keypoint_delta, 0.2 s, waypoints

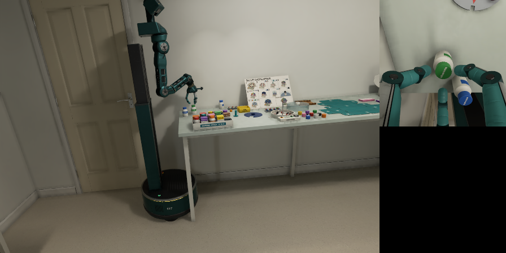R -8 432 2014, 0 100 0, -48 -1 -88, 46, tips 0 -31 153, 27 16 152, -27 16 153. Base. Camera 1396, -3 31 95, 100 9 0

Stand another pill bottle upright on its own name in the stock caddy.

R500503500502499503497499495t500500500i500500500m500500500 B500500500
